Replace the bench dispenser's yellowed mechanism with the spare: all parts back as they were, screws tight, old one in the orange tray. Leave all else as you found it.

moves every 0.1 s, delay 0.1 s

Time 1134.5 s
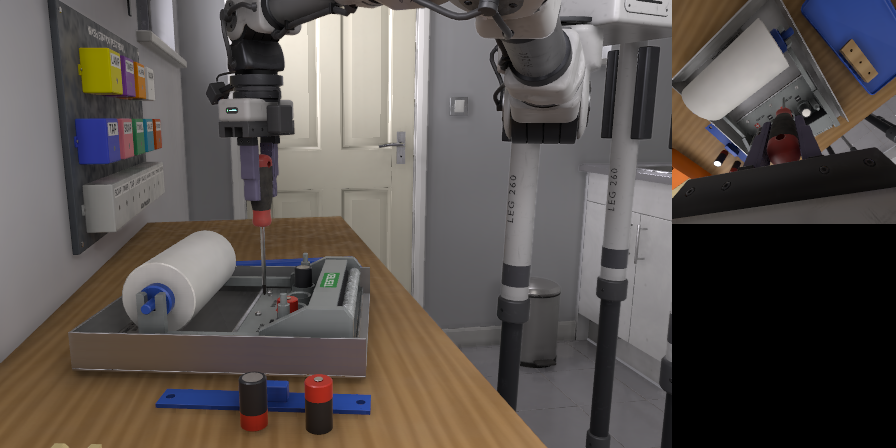C510 R476524442500600500525500597030e535465374

R501500513500440499500e491499506
R501501513500440499500e490502505
R501500512499440500500e491500505
R500500511499440500500e493498505
R500500509500440500500e494500504
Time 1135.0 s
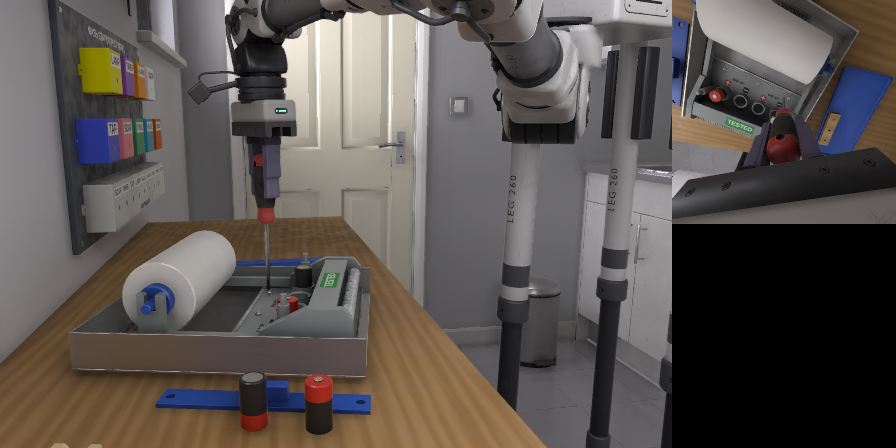C510 R476525448500600500429500570030e531465376

R500500507500440499500e497495504
R500500505500440499500e499488506
R499500503499444500500e498496503
R499499501500464500500
R500500500500485500500
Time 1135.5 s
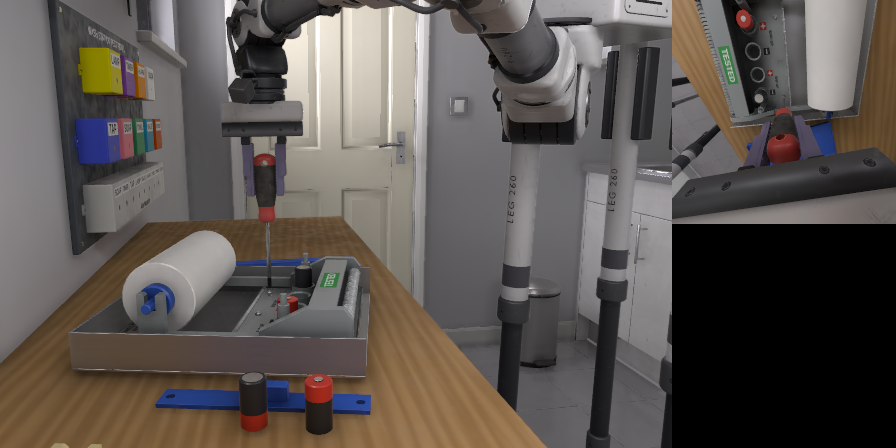C510 R476525450500600500401500485030e530463378

hold
hold
R500502500
R500504499
R500506500
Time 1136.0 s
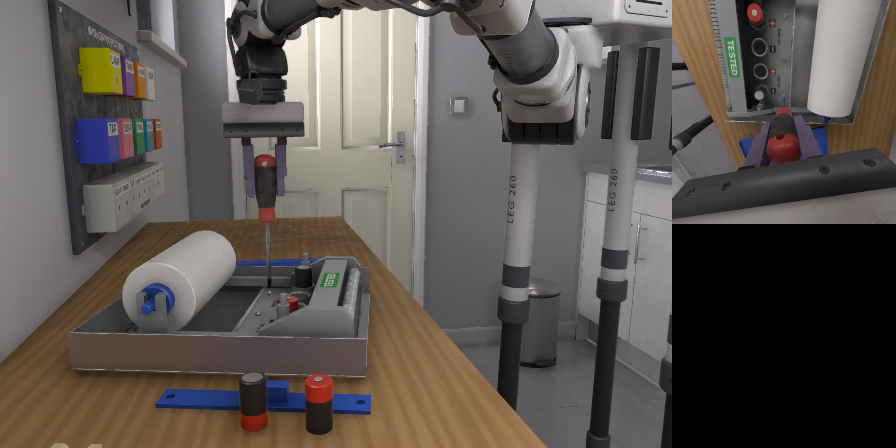C510 R476526450500600500402500482030e530463378

R500506500500504500500
R500504500500524500500
R501502500501546500500e496520495
R501502500501559500500
R501502499501562500500
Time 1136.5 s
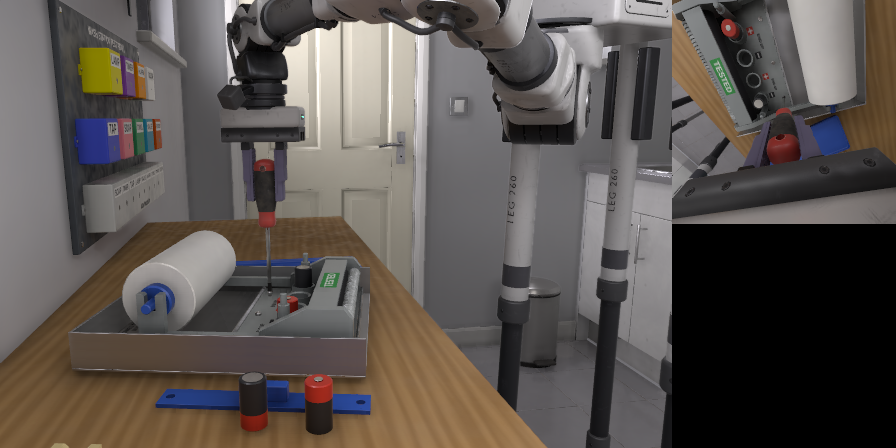C510 R476527450500600500406500534031e528469376

R501501499501563500500
R501501500500563500500
R501501500500562500500e494521498
R500501499500562500500
R500501499501562500500
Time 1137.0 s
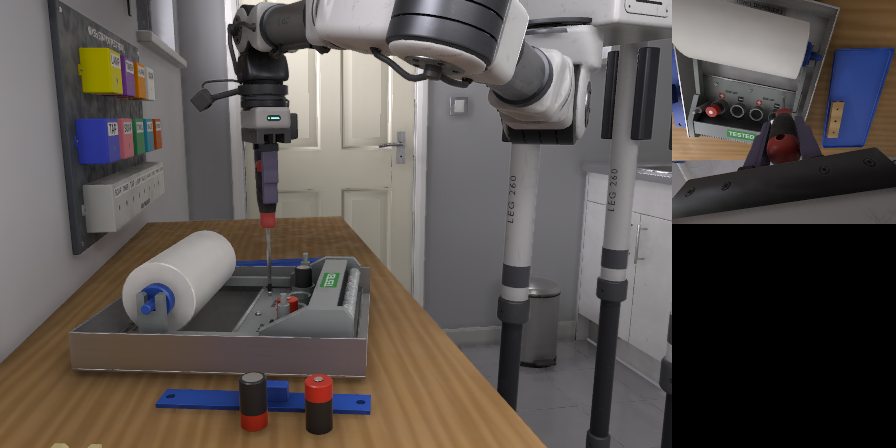C510 R477527450500600500486500599030e526479375

R500501499500562500500
R500501499500562500500e499508499
R500501499500562500500e501500499
R500501499500562500500
R500501499500562500500
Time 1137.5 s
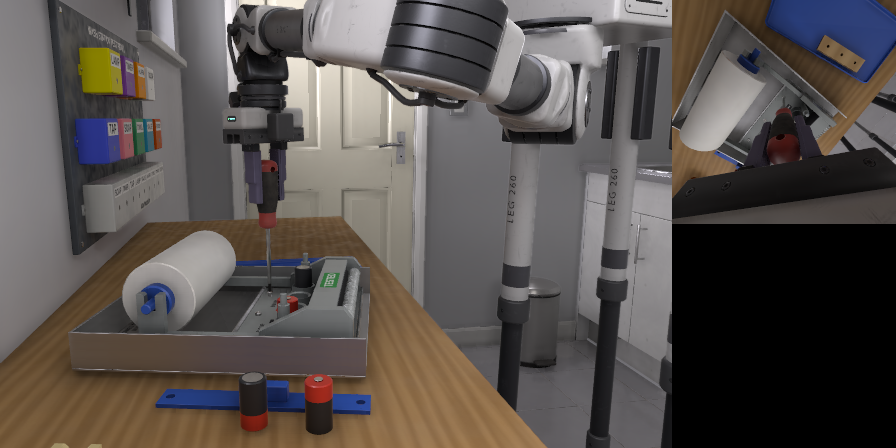C510 R477527450500600500581500558030e525483375

R500501499500562500500e501497500
R499501499500562500500
R500501500500562500500
R499501500500562500500e499499501
R499501500500562500500e501494500
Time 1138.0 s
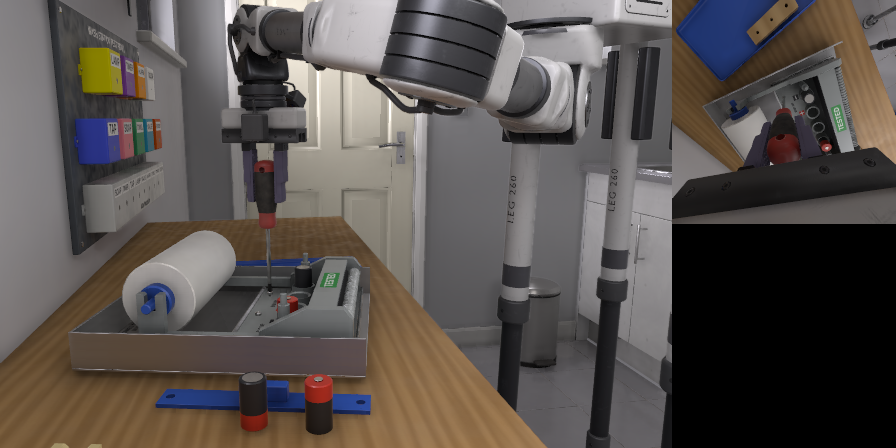C510 R476527450500600500589500455030e525483375

R500501500500562500500
R500501500500562500500e498507500
R500501500500562500500e501496500
R500501500500561500500
R501501500500562500500
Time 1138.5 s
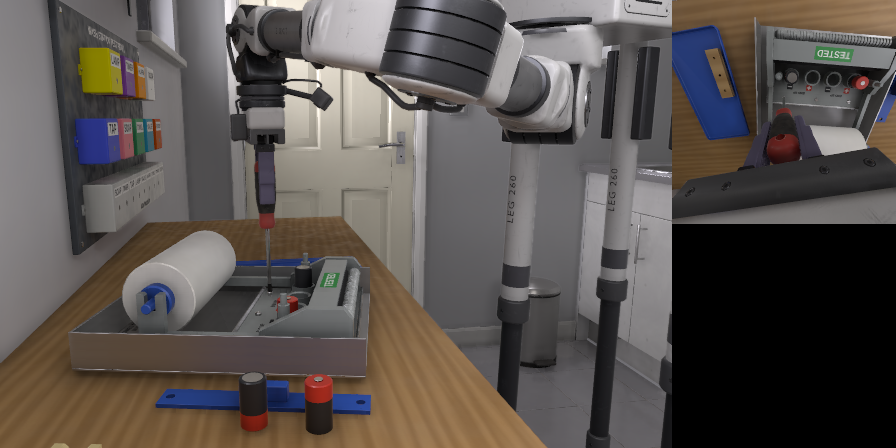C510 R476527450499600500502500400030e525483375

R501501500500562500500
R501501500500558500500
R501501500500538500500
hold
R500501500
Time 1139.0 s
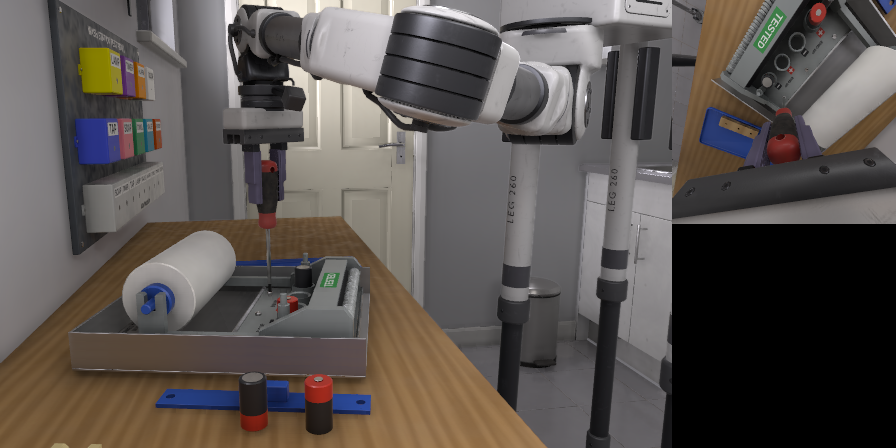C510 R477527450499600501431500427030e524488375

hold
R500500500499498499500
R500495500499486499500
R500490499500471499500
R500491499500456499500
R500497499500446500500
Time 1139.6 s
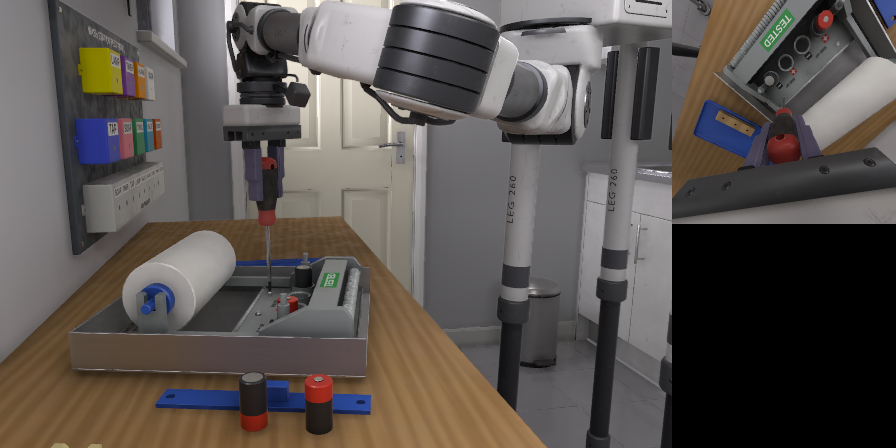C510 R476525450500600500453500412030e524484375

R499500499499441500500
R500500499500440500500
R500500499500440500500
R500500499500441500500
R500500500500441499500
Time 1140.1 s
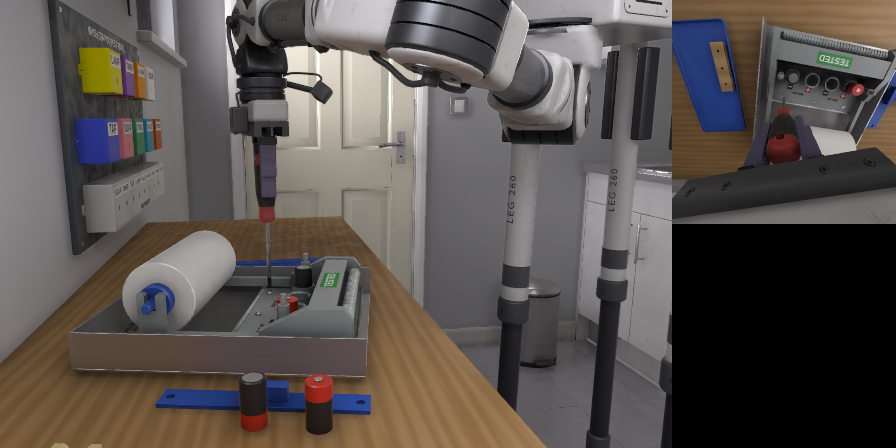C510 R476525449500600500551500414030e527475375

R501501500500440499500
R501501499500440500500
R501500500500440500500
R501500500500440500500
R500500500500440500500e502492502
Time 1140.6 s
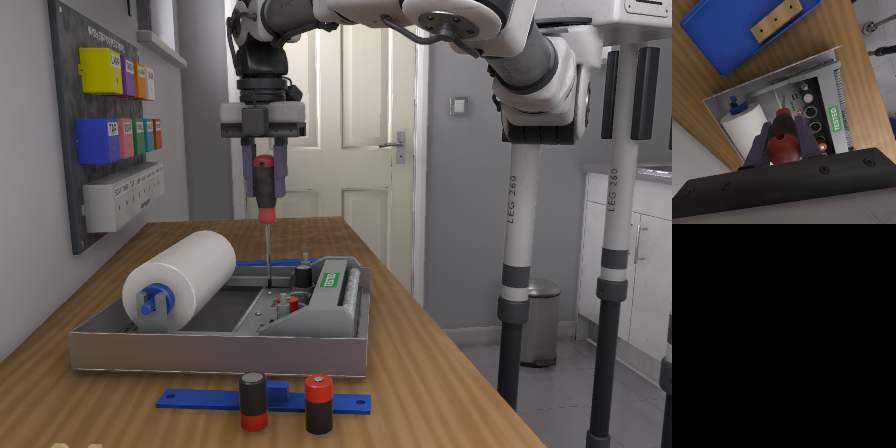C510 R477525449500600500600500502030e530466376

R500500500499440500500
R500500501500440499500e498504500
R501500501500440500500e500501500
R501500501500440500500e499505499
R500500501499440500500e499499501
